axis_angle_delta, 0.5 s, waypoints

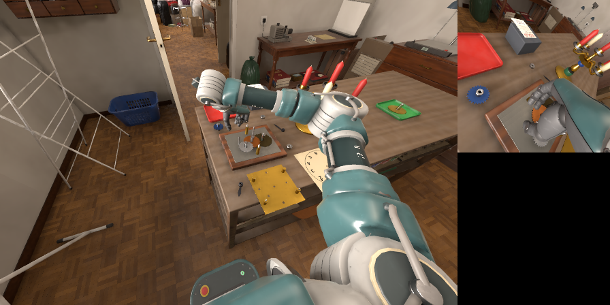R 565 -210 955, 1 0 -100, 39 -92 0, 29, tips 15 25 124, 24 69 125, 6 69 125, -10 40 66, -21 40 59. Base. Head -20 50. Camera 126 -30 1353, 60 -22 -77, -34 -94 0

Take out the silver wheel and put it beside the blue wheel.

position: -7.0 -2.7 0.1; rotation: 0.01 0.02 -1.00 35.2; gripper: 2.9; thumb: 0.0 0.1 0.0; index: 0.0 0.0 0.0; middle: 0.1 0.0 0.0; ring: 0.0 0.0 0.0; little: -0.1 0.0 0.0
base: 0.0 0.0 0.0
